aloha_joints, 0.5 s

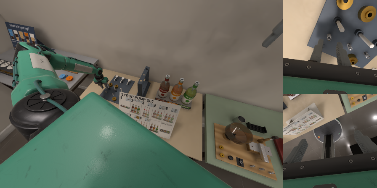R joints 137 33 -103 100 -50 97 -115, 485 -125 710, 0 0 -100, 0 -100 0, 110. L joints 70 79 -118 77 99 -42 26, 409 677 88, 1 -1 -100, 51 -86 1, 30. Torso joints 771. Base. Head 35 54. Camera 114 44 832, 47 33 -82, 57 -82 0
[1.222, 1.379, -2.068, 1.351, 1.732, -0.725, 0.450, 0.28, 2.383, 0.575, -1.794, 1.737, -0.871, 1.699, -2.010, 1.00, 0.771, 0.000, 0.000, 0.000, 0.612, 0.950]

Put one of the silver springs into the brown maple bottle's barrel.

[1.143, 1.323, -2.069, 1.294, 1.778, -0.653, 0.429, 0.28, 2.383, 0.574, -1.794, 1.737, -0.871, 1.699, -2.011, 1.00, 0.771, 0.000, 0.000, 0.000, 0.612, 0.949]
